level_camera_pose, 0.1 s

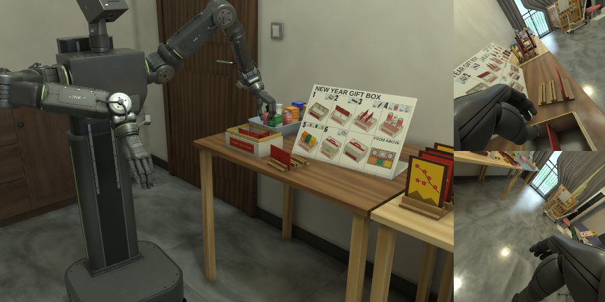R -234 461 1049, 0 100 0, 57 0 -82, 81, tips 13 -10 103, 18 89 104, 3 90 105, -11 90 102, -24 88 86. L 147 479 1666, -5 98 -19, -83 6 55, 14, tips 13 -26 104, 20 -53 105, 5 -53 105, -8 -34 56, -18 -33 50. Base. Camera 1386, -1 35 94, 100 2 0
R441615512500600500557500418081t500500500i500500500m500500500r500500500l500500500 L537620666495598481417506555014t500500500i500500500m500500500r500500500l500500500 B500500500

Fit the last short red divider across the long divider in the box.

L538616659499598481408506538014l500500499
